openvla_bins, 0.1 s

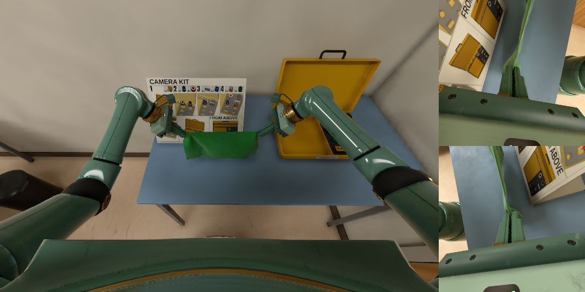R 165 -51 641, -59 42 69, 8 -82 56, 2. L -145 -49 645, 57 43 70, 7 82 -56, 2. Base. Head 0 56. Camera 676, 0 -56 -83

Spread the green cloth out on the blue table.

128 126 126 129 126 131 7 127 121 124 129 132 124 7 128 128 128 128 128
